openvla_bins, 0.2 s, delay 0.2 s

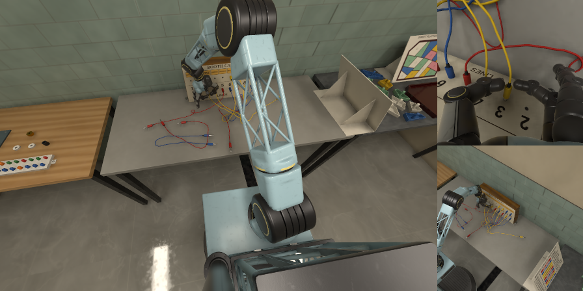R -64 -325 1033, 25 31 92, -90 42 10, 15, tips 0 -22 157, 30 94 176, 0 16 160, -30 94 177. Base. Camera 781, 0 -53 -85

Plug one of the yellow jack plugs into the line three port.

128 128 128 128 128 128 15 128 133 129 128 140 118 128 123 128 128 139 119 128 128 128
